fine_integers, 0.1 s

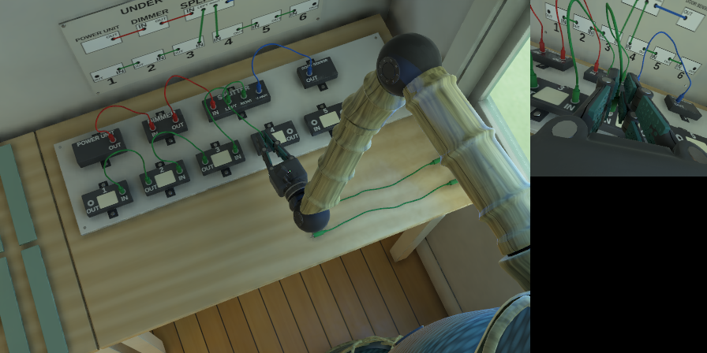R 770 -58 109, 99 -6 -11, -5 -100 3, 11. Camera 224 287 1571, 30 -19 -94, -53 -85 0
77029,-5764,10926,23016,-289,20496,1083

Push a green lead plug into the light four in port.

78466,-6341,9582,22324,-72,22066,0
